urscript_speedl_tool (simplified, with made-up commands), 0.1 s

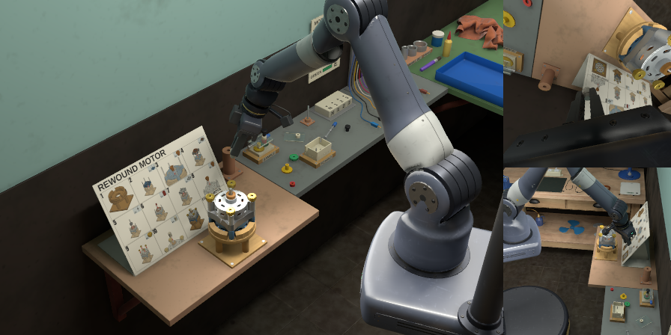R -48 1010 1368, -37 93 0, 0 0 -100, 12. Base. Camera 1189, -1 62 79, 100 1 0

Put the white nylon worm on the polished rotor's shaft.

speedl(in_tool([-0.010, 0.222, -0.075, 0.10, 0.00, 0.31]), a=5)
rq_move(240)
set_base([0.000, 0.000, 0.00])
